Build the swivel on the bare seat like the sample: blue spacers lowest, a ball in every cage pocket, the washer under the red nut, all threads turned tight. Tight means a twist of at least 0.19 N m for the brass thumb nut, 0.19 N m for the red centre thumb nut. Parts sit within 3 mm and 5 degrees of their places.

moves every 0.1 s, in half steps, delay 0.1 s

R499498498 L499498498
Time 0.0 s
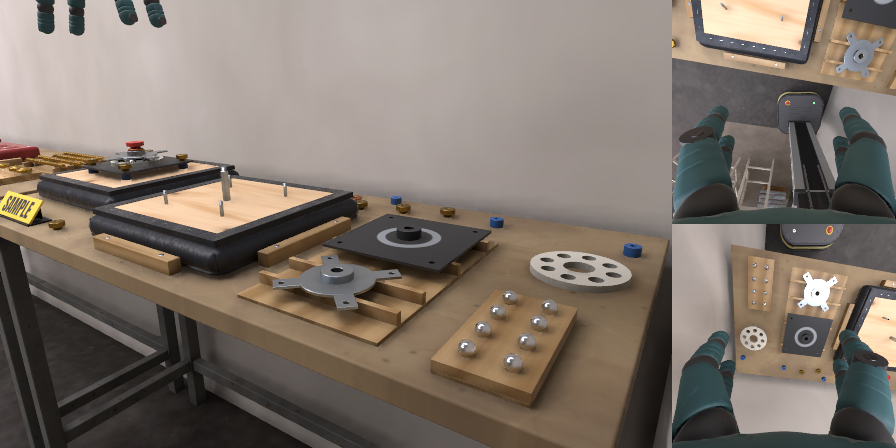C518 R528478378500600500412500547112t519434631i519566631m481566631r481434631e522449306 L436485393500600500588500453112t519566631i519434631m481434631r481566631e359433385

R498502496 L499502498
R498510496e499510503 L499510498e503512501
R498522496e499522503 L498522496e503524501
R499534498e500534504 L498534496e503538501
R499544498e499542503 L499544498e503546501
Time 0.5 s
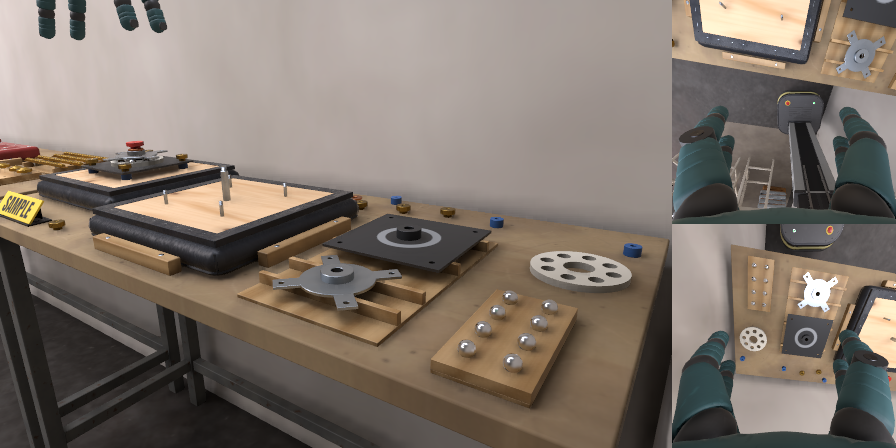C518 R528480378500600500412500547112t519434631i519566631m481566631r481434631e522451306 L436487392500600500588500453112t519566631i519434631m481434631r481566631e359435385

R499556498e498548501 L499556498e502552499
R499558498e497550499 L499560498e502552499
R499554498e498548501 L499554498e502550499
R499548498e499546503 L499548498e503548501
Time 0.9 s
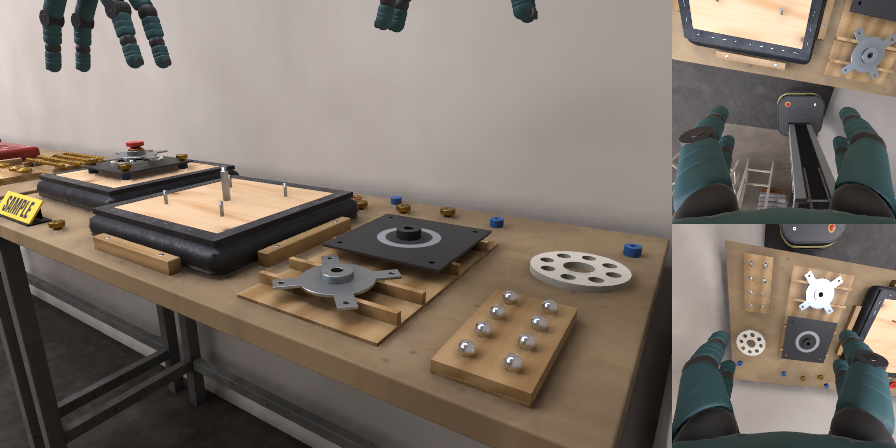C518 R528490378500600500412500547112t519434631i519566631m481566631r481434631e521459306 L436497393500600500588500453112t519566631i519434631m481434631r481566631e359444385

R500544496e501546502 L501544497e503548501
R500546496e501546502 L501546497e503548501
R499548498e499546503 L499548498e503548501
R499546498e499546503 L499546498e502548499
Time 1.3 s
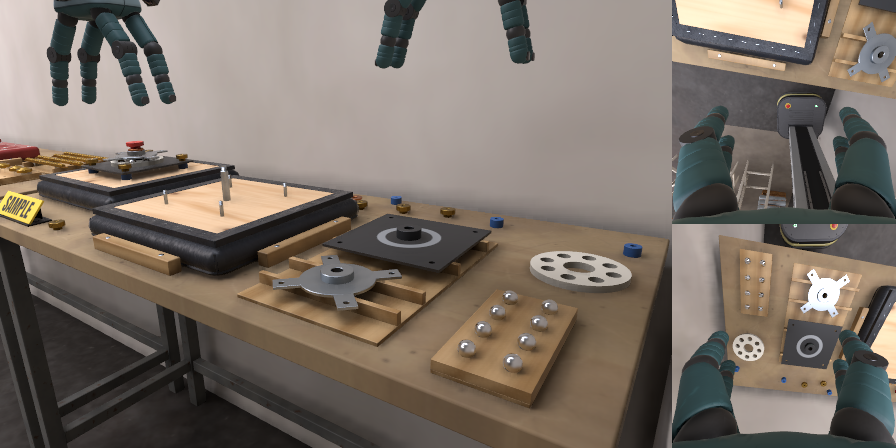C518 R528499378500600500412500547112t519434631i519566631m481566631r481434631e522468306 L436506392500600500588500453112t519566631i519434631m481434631r481566631e360453385

R499544498e499546503 L499544498e503548501
R499544498e499546503 L498544496e503548501
R499546498e499546503 L498546496e503548501
R499548498e499546503 L499548498e502550499
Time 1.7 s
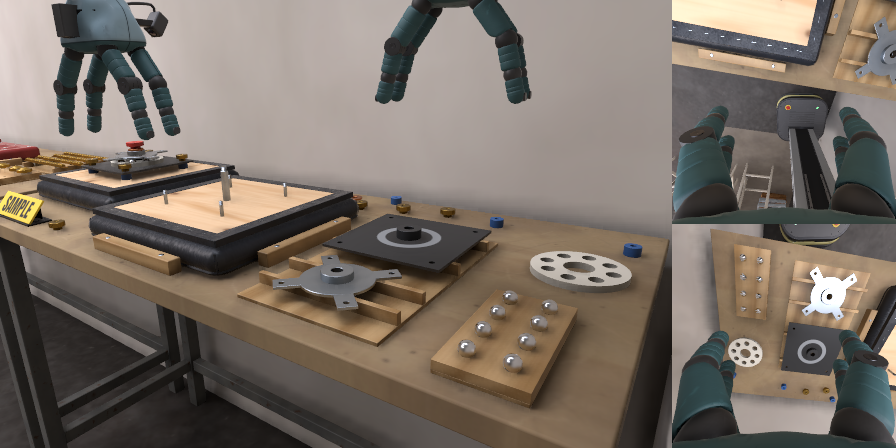C518 R528508378500600500412500547112t519434631i519566631m481566631r481434631e522477306 L436515392500600500588500453112t519566631i519434631m481434631r481566631e359461385

R498548496e501546502 L499548498e503548501
R498546496e501546502 L499546498e503548501
R501544497e499546503 L499546498e503548501
R501546497e499546503 L499546498e503550501
